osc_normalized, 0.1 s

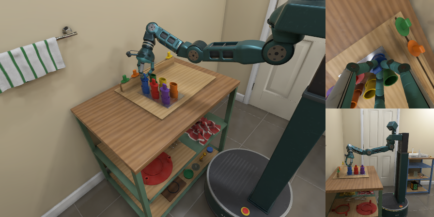R 656 230 133, 15 18 -97, 47 -88 -9, 10, tips 0 -15 152, 10 6 151, -12 7 151. Base. Camera -109 806 679, 56 -52 -65, -71 -70 -6

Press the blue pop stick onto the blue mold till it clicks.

[-0.002, 0.000, -0.025, 0.000, 0.000, 0.000, 1.00, 0.000, 0.008, -0.005, 0.000, 0.000, 0.000, 0.000, 0.000, 0.000, 0.000, 0.000, 0.000]
